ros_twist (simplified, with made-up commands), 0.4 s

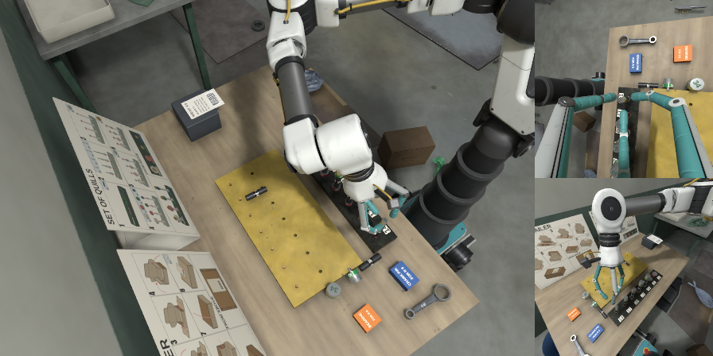R 387 -15 174, -29 30 -91, 80 -45 -40, 30, tips 0 -22 200, 19 11 200, -18 11 200. Base. Camera 765 130 946, -25 -43 -87, -82 57 -4

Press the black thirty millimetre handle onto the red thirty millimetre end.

twist: {linear: {x: 0.014, y: 0.073, z: -0.212}, angular: {x: -0.39, y: -0.57, z: 0.65}}
gripper: {position: 0.030}
thumb: {thumb_x: 0.000, thumb_y: 0.000, thumb_z: 0.000}
index: {index_x: 0.000, index_y: 0.000, index_z: 0.000}
middle: {middle_x: 0.000, middle_y: 0.000, middle_z: 0.000}
cmd_vel: {linear: {x: 0.000, y: 0.000}, angular: {z: 0.000}}
